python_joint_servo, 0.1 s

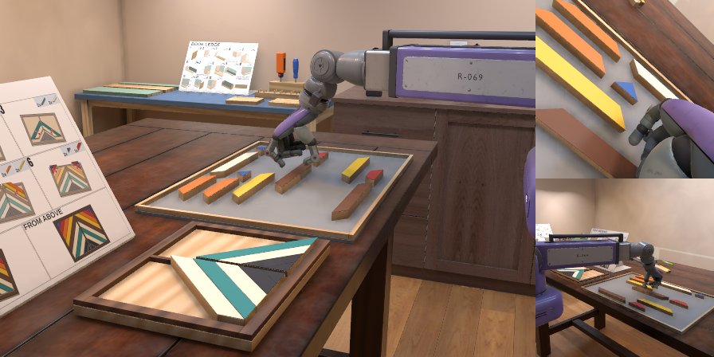R joints 19 89 38 7 -64 -19, 610 -154 37, -20 0 -98, 98 -3 -20, 22, tips 17 19 106, 17 77 106, 7 36 87, -8 31 78, -18 32 70. Torso joints 680. Base. Camera 210 1158 392, 32 -91 -27, -94 -34 1
arm.servo_j([0.325, 1.545, 0.038, 0.130, -1.121, -0.328])
arm.gripper.move(0.022)
arm.move_thumb(0.017, 0.019, 0.106)
arm.move_index(0.017, 0.077, 0.106)
arm.move_middle(0.007, 0.036, 0.087)
arm.move_ring(-0.008, 0.031, 0.078)
arm.move_little(-0.018, 0.032, 0.070)
torso.move(0.680)
base.move(0.000, 0.000, 0.000)

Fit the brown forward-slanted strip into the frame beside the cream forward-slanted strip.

arm.servo_j([0.327, 1.538, 0.039, 0.132, -1.115, -0.330])
arm.gripper.move(0.020)
arm.move_thumb(0.017, 0.022, 0.105)
arm.move_index(0.017, 0.073, 0.106)
arm.move_middle(0.007, 0.037, 0.087)
